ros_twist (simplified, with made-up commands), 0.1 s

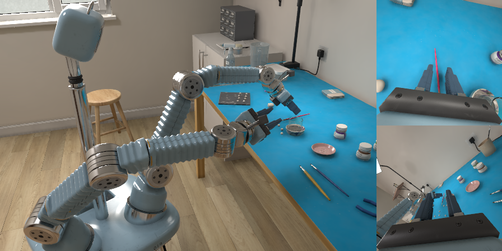R 407 438 176, 1 100 1, 79 0 -61, 34. L 264 799 44, 34 58 -74, 86 -51 0, 32. Camera 961 -365 634, -69 57 -45, 65 76 -3

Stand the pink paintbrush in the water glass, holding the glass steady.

right_twist: {linear: {x: 0.000, y: 0.000, z: 0.000}, angular: {x: 0.00, y: 0.00, z: 0.00}}
right_gripper: {position: 0.034}
left_twist: {linear: {x: 0.007, y: 0.005, z: -0.060}, angular: {x: 0.00, y: 0.00, z: 0.00}}
left_gripper: {position: 0.032}
